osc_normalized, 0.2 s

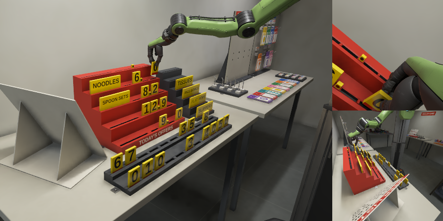R 510 -599 266, -7 -14 -99, 45 -89 9, 3, tips 15 37 124, 24 55 125, 7 56 125, -10 42 56. Base. Camera 990 563 526, -40 -84 -36, -91 41 7

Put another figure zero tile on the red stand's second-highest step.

[0.015, -0.033, -0.027, 0.025, 0.035, 0.001, 1.00, 0.000, 0.000, 0.000, 0.000, 0.000, 0.000, 0.000, 0.000, 0.000, 0.000, 0.000, 0.000, 0.000, 0.000, 0.000]
